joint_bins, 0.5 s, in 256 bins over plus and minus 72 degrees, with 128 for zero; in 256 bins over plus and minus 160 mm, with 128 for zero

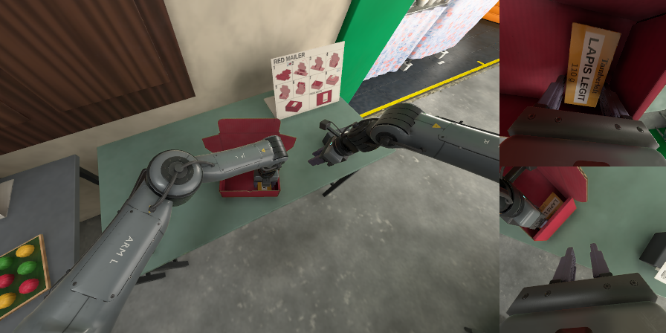R joints 111 50 -124 100 -48 12 -94, 555 -247 179, 21 31 -93, 83 -56 0, 30. L joints 85 -12 -119 55 -64 12 -19, 517 -64 21, 0 0 -100, 1 -100 0, 65. Torso joints 422. Base. Head 0 62. Camera 224 0 737, 47 0 -88, 0 -100 0

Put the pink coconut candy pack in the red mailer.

128 128 128 128 128 128 128 81 142 136 139 146 117 129 133 176 128 128 128 128 128 128
